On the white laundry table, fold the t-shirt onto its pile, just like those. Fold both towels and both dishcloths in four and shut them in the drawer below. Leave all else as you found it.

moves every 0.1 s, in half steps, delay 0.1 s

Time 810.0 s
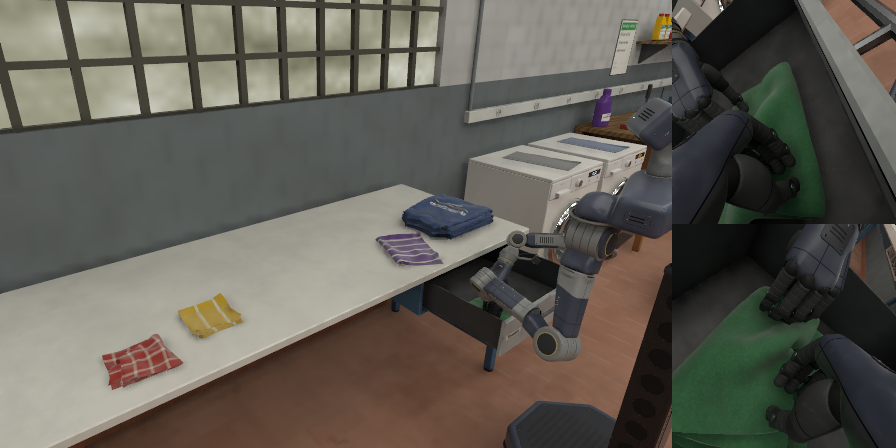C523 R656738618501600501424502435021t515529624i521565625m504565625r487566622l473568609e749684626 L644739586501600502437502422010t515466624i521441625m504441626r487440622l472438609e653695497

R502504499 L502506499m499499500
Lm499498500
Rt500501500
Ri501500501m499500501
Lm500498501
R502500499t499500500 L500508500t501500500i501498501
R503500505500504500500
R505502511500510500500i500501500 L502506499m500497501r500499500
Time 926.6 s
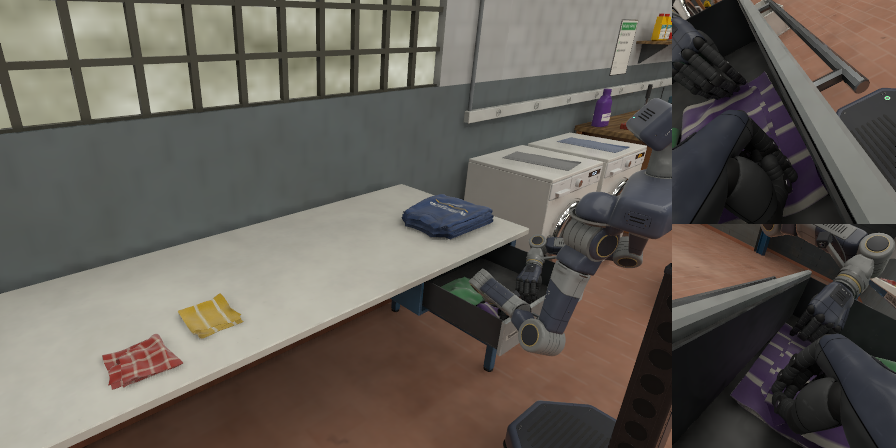C523 R690737614502591460433471431000t516544621i521555624m504555624r488554622l473556609e769687618 L658743579516597480422500437000t521456580i518459621m506457575r490460566l478461559e645694502

Rl500499500 Li499498501
Ri499495498l500499500
Rt501506498i499494498m500498499r500498500l500498500 Li499498501
hold
Li499498501
R499496498t501502499i500496499m500501500r500501500l500501500 Li499499501
R499492498t500494501i500502500m500505501r499506500l500506500
R499492498t500488503i500506501m500508502r500510500l500509500
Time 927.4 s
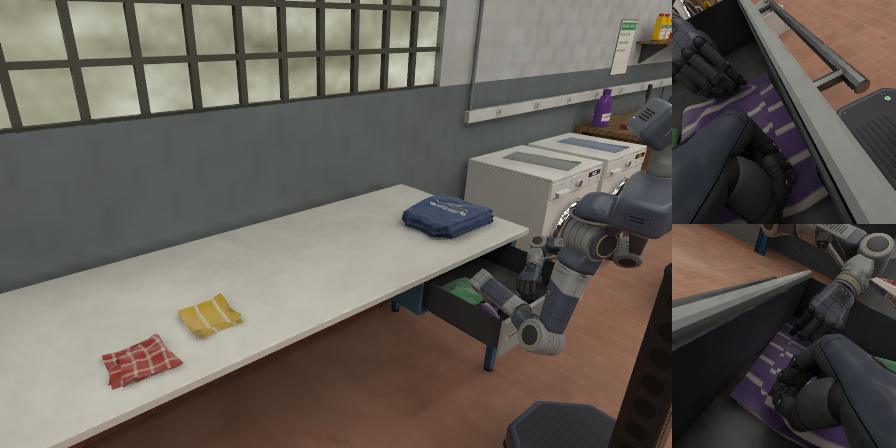C523 R690737614502591460433471431000t515545622i521555625m504553624r488551622l473553609e769687618 L658743580516597480422500437000t521456580i519460621m506457575r490460566l478461559e645694502

R498492497l500508500
R500490496t500489502i500508501m500507501r500508500l500507500
R501490497t500495500i500503500m500503500r500503500 L499502498i499497501
R501484502504502500500t500493500i500506500m500506500r500506500l500507500 L498490497
R501476509510502501500t500498500i500502500m500502500r500502500l500503500 L496478498i499496501
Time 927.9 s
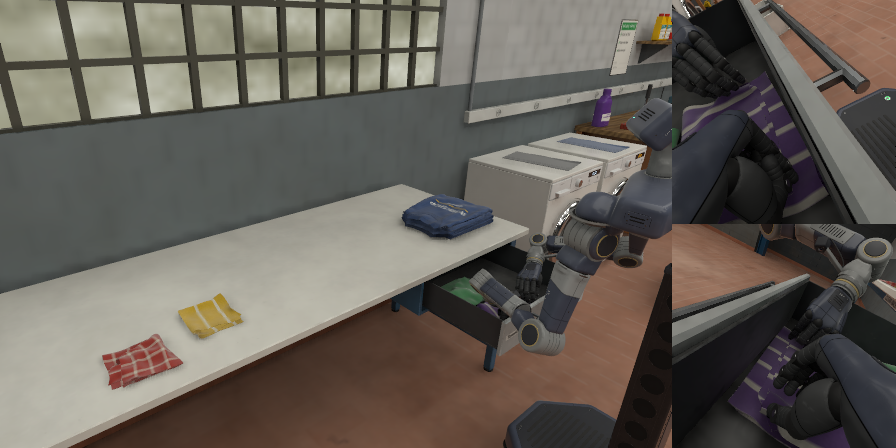C523 R689735613502591460434471431017t515531625i521563626m504563626r488563622l473565609e769687618 L658743580516597480422500437000t521456580i519460621m506457575r490460566l478461559e644694502

R502472511512502500500t500494500i500506500m500506500r500506500l500506500 L497470499i499496502
R503472510510502501500t500497500i500503500m500503500r500503500l500503500 L498466501i499495502e482492501
R503472510510502501500t500494500i500506500m500506500r500506500l500506500 L496468500
R505470511511502498500t500498500i500503500m500502500r500502500l500502500 L494466501501498502500
R509464515512510500500t500495500i500505500m500505500r500505500l500505500e521490504 L487458506505492504500
